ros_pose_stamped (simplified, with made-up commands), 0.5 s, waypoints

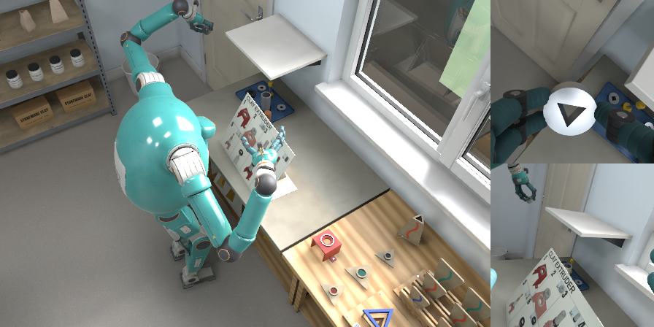R 306 -237 446, 37 93 -7, 89 -34 29, 126, tips 0 -75 146, 12 74 147, -12 74 147. L 358 551 388, 55 28 -79, 70 -68 24, 36, tips 0 26 145, 12 -26 146, -12 -28 146. Base. Camera -193 -1240 1665, 25 58 -78, 92 -38 1
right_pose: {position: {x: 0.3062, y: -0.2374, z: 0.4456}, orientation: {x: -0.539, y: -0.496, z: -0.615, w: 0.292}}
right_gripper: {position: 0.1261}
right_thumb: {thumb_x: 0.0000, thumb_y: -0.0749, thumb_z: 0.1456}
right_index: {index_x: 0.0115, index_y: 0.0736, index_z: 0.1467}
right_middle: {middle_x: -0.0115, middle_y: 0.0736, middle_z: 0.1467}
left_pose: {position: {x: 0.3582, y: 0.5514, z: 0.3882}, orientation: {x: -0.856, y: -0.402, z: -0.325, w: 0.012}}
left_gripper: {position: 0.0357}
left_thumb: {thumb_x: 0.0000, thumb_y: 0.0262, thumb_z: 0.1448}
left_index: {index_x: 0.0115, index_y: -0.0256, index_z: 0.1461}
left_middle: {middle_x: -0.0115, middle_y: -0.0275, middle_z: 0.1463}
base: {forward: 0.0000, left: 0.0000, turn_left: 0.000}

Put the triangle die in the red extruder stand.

right_pose: {position: {x: 0.3058, y: -0.2378, z: 0.4454}, orientation: {x: -0.539, y: -0.496, z: -0.615, w: 0.293}}
left_pose: {position: {x: 0.5152, y: 0.5852, z: 0.4879}, orientation: {x: -0.698, y: -0.568, z: -0.436, w: -0.024}}
left_gripper: {position: 0.0207}
left_thumb: {thumb_x: 0.0000, thumb_y: 0.0056, thumb_z: 0.1371}
left_index: {index_x: 0.0115, index_y: -0.0098, index_z: 0.1414}
left_middle: {middle_x: -0.0115, middle_y: -0.0096, middle_z: 0.1414}
